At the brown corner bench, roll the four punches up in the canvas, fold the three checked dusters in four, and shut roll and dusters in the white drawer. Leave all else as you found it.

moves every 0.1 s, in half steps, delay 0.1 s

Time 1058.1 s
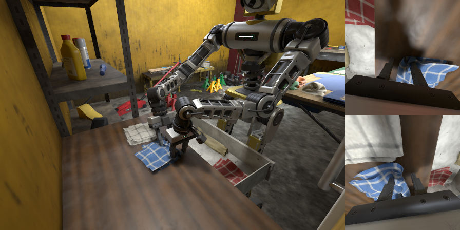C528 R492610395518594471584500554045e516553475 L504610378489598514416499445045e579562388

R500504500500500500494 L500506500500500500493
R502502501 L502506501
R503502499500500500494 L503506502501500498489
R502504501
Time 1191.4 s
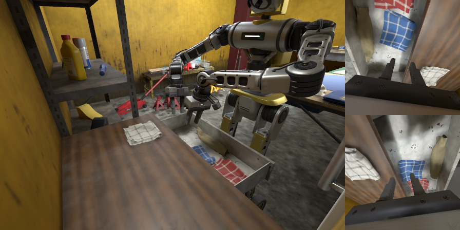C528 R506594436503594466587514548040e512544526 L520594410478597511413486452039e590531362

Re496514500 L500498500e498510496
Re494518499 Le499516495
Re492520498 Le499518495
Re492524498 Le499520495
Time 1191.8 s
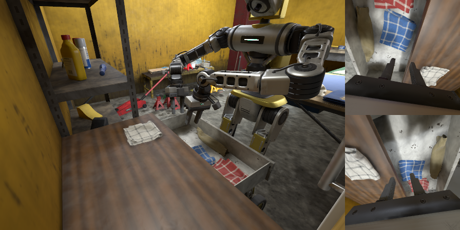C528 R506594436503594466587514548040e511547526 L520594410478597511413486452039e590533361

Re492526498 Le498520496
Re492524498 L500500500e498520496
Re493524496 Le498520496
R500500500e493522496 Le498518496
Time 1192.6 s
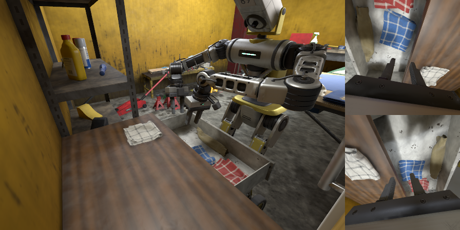C528 R506594436503594466587514548040e508557525 L520594410478597511413486452039e589542360

hold
hold
hold
hold
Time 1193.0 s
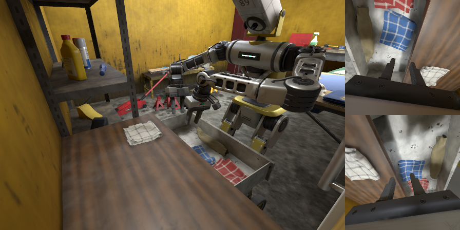C528 R506594436503594466587514548040e508558525 L520594410478597511413486452039e589542360

R485502498503500499500 L485502502504498500500
R471502494504498500500 L469502505508496502500
R456502492507496500500 L453502509511496505500
R445502490507496500500 L443502509514496504500
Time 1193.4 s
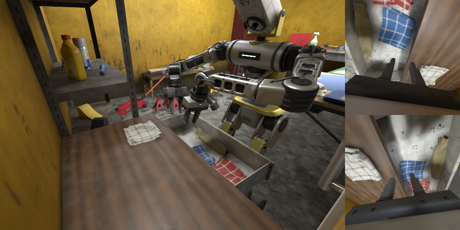C528 R503594435503595468586514549040e507557523 L516594411477596514414487450039e587543361

R441502490509496501500 L436502508516496505500
R442504491509498501500 L436504508516496505500
R445504490509498501500 L439504507516494505500
R447506491509496501500 L442508507515494507500
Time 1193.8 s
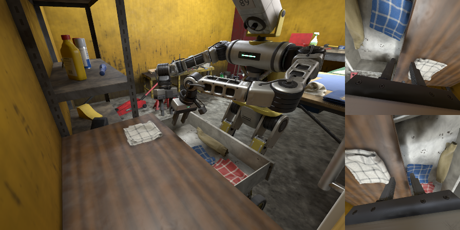C528 R490595433505597474585510552040e506555516 L503595413474593524416490447039e582545367

R449512492508498502500 L443514505513498506500
R450520493508500502500 L444520503511500505500
R452530494508500502500 L447526503511500505500
R456536492508500502500 L450534502510500504500
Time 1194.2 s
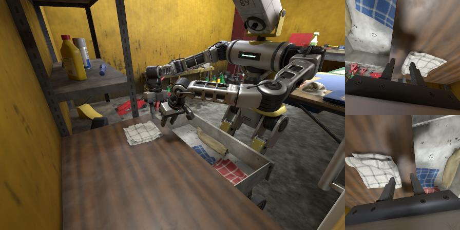C528 R479598431505598481584507554040e505552508 L490598414470590533417493444039e576548375

R465532495506500501500 L460530501508502502500
R476526497503500502500 L471524501505500503500
R488514500
L496504500
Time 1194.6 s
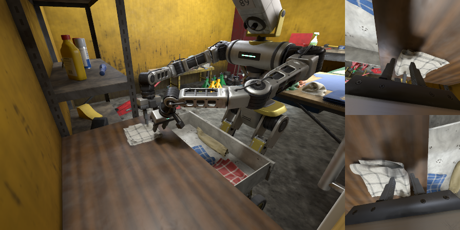C528 R471605430504599485584505554040e506552500 L481604414469587539417495444039e570551385

R500500500
hold
hold
hold
hold
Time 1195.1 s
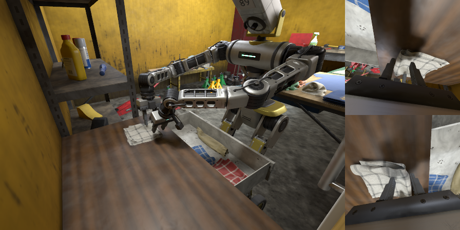C528 R471605430503599485584505554040e506553500 L481605414468587539417495444039e570551386

L499498497
hold
L500500500
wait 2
R500502500501500498500 L502502501
R502504501 L502506501503502499500
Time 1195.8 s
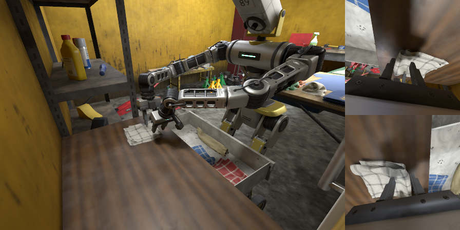C528 R471605430503599485584505554040e506553500 L481604414468587539417495444039e570551385

R504506500501500498500 L502510501
R503510502 L502510504501502498500
R502512501501500498500 L502510504
R502512501 L501510503501500498500
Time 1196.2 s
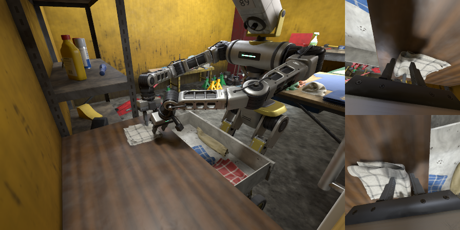C528 R472607430504599486584504554040e506553500 L481606415469586540417496445039e570552386

R500510500 L499512502
R499510502 L499512502
R500510500 L498510499
R498508499 L498506499
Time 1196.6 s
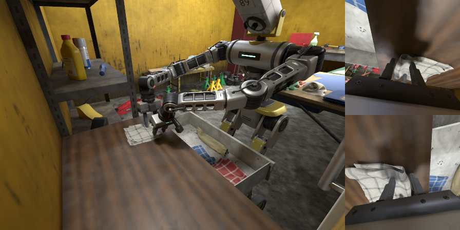C528 R472609430505599486584503554040e506554500 L481609415470586541417497445039e569552388

hold
hold
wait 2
L500502500
R500502500 L499504502
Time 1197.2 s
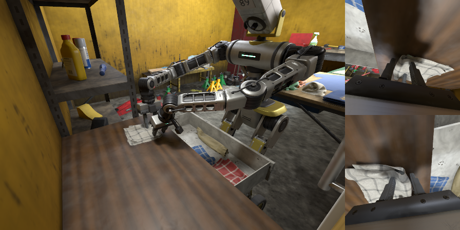C528 R471610430505599486584503554040e507554499 L481609415470586540417497445039e569553388

R501504498
L499504502
R500502500 L499506502
R500502500 L499506502500502500503
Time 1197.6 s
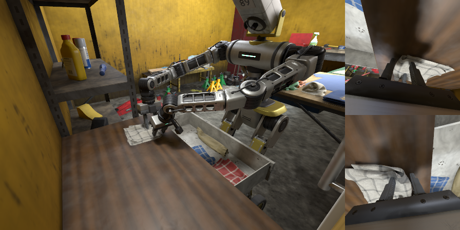C528 R472610430505599486584503554040e507554499 L481610415470586540417497445039e569553389

R500504500 L499506502500502500503
R500506500
R500506500500500500496 L501506503501500498494
hold
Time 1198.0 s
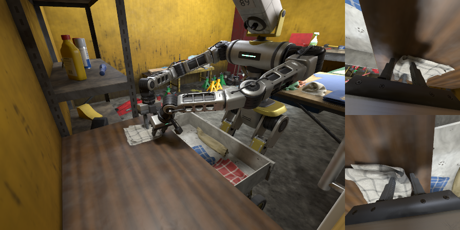C528 R472611430505599486584504554037e507555499 L481610415469586541416496445036e569553389

R502506501501500498495 L503506502501500498495
R503506502 L505506503
R505506503501500498495 L505506503499500497494
L505508503
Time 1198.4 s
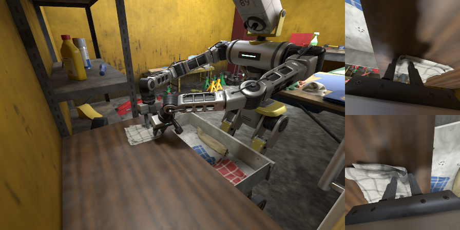C528 R472611430505599486584504554027e507555499 L481610415469586541416496445025e569553389

R503508502503500499494 L502508504501500498495
R503508502 L503508502
R505508503501500498494 L503508502501500498494
L505508503
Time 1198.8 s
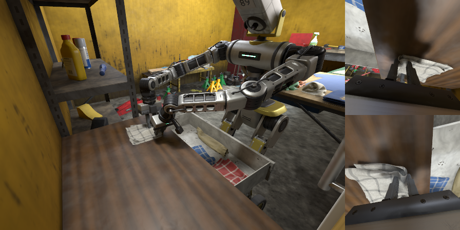C528 R472611430504599487584504554017e507555499 L481610416469586541416496445017e569553388

R502508504501500498494 L504510500499500497494
R502508504 L504510500
R502510504501500498495 L503508499499500497496
R504510505 L504510500
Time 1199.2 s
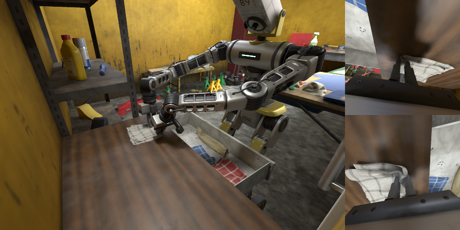C528 R473611431504599486584504554011e507555500 L482610417470586541416497445009e570554388

R504510505501500498494 L503510499498500499495
R504510505501500498494 L503510499
R501510505 L503508499
L503510499
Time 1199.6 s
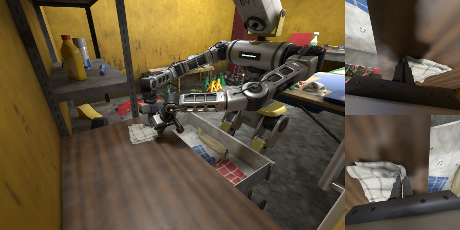C528 R473610431504599485584504554005e507555501 L482610417469586541416496445003e570554387

hold
R501510505503500499490
hold
hold
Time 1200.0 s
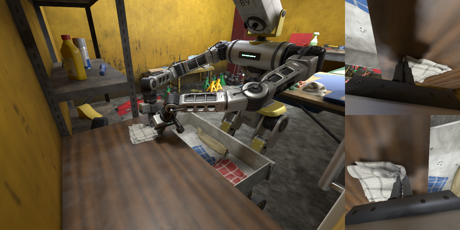C528 R473610431504599486584504554004e507555501 L482610417469586541416496445003e570554387

hold
R500504504 L502506501
R500500504 L502500501
R502494504 L503494499
R504490505 L504490500501498498500
R506490506 L505490503
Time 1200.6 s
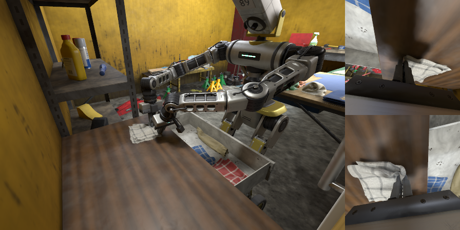C528 R474610431505599486584504554004e507555502 L483609417470586541416497445003e571554386

R510494506501502498500 L510494506
R519498511 L519498511
R527500517500500500500 L527502517
R531500522 L531502522
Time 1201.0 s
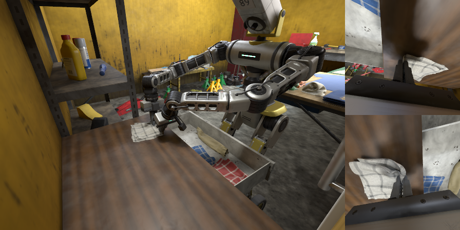C528 R477608434505599487584503554004e506556507 L486608419470586541417497444003e574555382

R533500523 L533500523500500500500
R531500519 L531500519
R529502518 L529502518
R528502519 L528504519
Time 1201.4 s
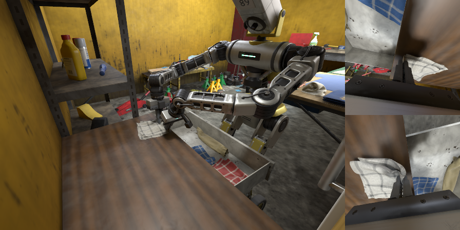C528 R484608438505599487584503554004e507558514 L493608423469586540417497444003e578557377

R528504519 L528504519
R529506518 L529504518e512500484
R527504517 L527504517
R522504514 L522504514
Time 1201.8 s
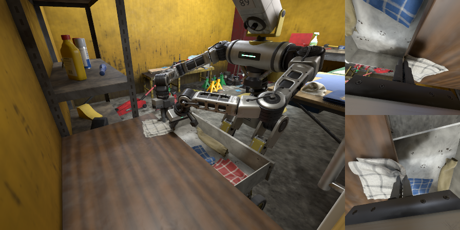C528 R489609442505599487584503554004e507559518 L498609427469586540417497444003e581558374

R514504511 L515504509
R507502504 L509502505
hold
hold
